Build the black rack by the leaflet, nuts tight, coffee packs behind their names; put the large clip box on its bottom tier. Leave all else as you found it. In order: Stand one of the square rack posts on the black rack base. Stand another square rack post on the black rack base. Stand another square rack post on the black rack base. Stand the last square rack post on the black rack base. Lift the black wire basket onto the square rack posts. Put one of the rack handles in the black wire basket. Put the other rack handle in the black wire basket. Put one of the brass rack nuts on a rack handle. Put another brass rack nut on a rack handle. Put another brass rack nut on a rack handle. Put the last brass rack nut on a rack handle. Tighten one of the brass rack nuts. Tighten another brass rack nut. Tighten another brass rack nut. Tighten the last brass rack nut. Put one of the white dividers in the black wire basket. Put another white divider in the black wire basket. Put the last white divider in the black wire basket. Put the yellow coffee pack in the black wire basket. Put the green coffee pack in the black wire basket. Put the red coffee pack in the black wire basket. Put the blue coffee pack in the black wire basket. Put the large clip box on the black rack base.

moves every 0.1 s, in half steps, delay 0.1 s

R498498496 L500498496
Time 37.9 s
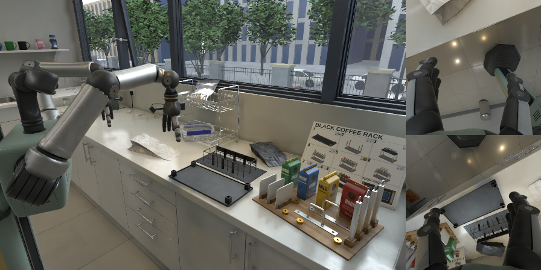C519 R464594517499600500463500593126t500425645i523574647m500574647r477574647e417531454 L365602595500600500538500407126t500576645i523426647m500426647r477426647e295527564

R498496496 L500496496
R500490496e500494504 L498490498e502492502
R500482496e502486502 L498480498e502482502
R498474496e502476502 L500472498e502474504
R498468496e500470504 L500466496e502468504
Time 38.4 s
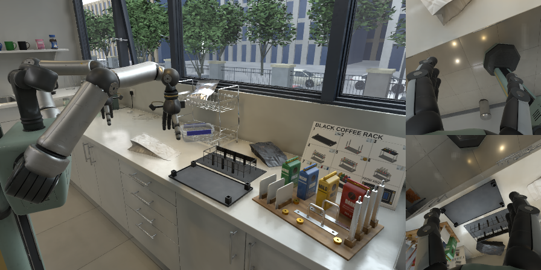C519 R464591517499600500463500593126t500425645i523574647m500574647r477574647e417529454 L365599595500600500538500407126t500576645i523426647m500426647r477426647e295525563

R498458498e498464504 L498458496e502460502
R498452498e495460507 L498452496e504456500
R498446496e491460511 L498446498e506452497
R498450496e495462509 L500450498e506454497
R500454496e497460506 L500452496e504456500
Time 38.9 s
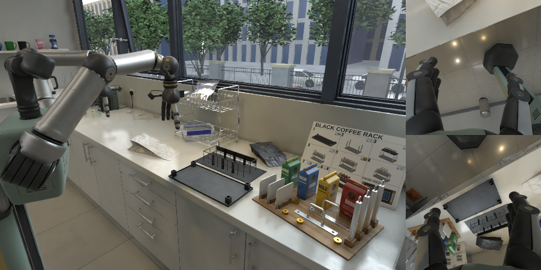C519 R464579517499600500463500593126t500425645i523574647m500574647r477574647e416518455 L365586595500600500538500407126t500576645i523426647m500426647r477426647e295514563

R500458496e498460504 L500456496e502458502
R498458496e500462504 L498458498e502460504
R498458496e500462504 L498458498e502460504
R498458496e502462504 L498458496e502458504
R500458496e500460504 L500456496e502458502
